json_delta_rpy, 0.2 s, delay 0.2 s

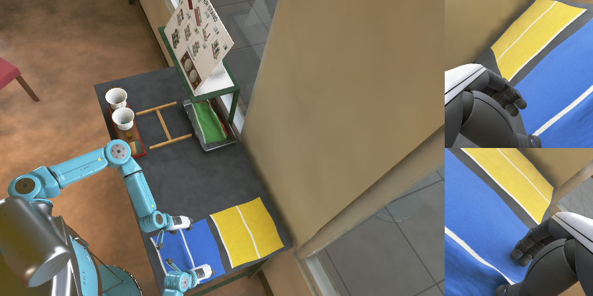R 506 -131 15, 0 0 -100, 100 -1 0, 38, tips 15 17 125, 21 70 126, 4 71 125. L 492 62 54, 1 0 -100, -100 0 -1, 40, tips 15 -20 125, 21 -74 125, 4 -75 126. Base. Camera 344 -339 1500, 28 42 -86, 91 -39 10

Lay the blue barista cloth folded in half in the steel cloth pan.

{"right": {"position": {"x": 3.0, "y": 0.2, "z": 0.3}, "grip": 0.22, "thumb": {"thumb_x": 0.0, "thumb_y": 4.1, "thumb_z": -0.3}, "index": {"index_x": 0.0, "index_y": -1.9, "index_z": -0.4}, "middle": {"middle_x": 0.0, "middle_y": -3.1, "middle_z": 0.0}}}
